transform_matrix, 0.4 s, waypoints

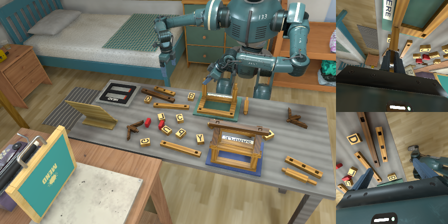R 350 -393 162, 0 0 -100, -100 8 0, 110. L 388 -162 143, 3 -58 -81, 100 5 0, 11. Base. Camera 1416 146 1001, -62 -35 -70, -38 92 -12
right matrix: -0.076 -0.997 -0.003 0.350 -0.997 0.076 0.000 -0.393 0.000 0.003 -1.000 0.162; gripper: 0.110
left matrix: -0.037 0.999 0.026 0.388 0.810 0.045 -0.585 -0.162 -0.585 -0.001 -0.811 0.143; gripper: 0.011
base: 0.000 0.000 0.000

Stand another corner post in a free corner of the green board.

right matrix: -0.076 -0.997 -0.004 0.351 -0.997 0.076 0.001 -0.393 0.000 0.004 -1.000 0.162
left matrix: -0.049 0.999 0.017 0.388 0.835 0.050 -0.548 -0.161 -0.548 -0.013 -0.836 0.110; gripper: 0.000
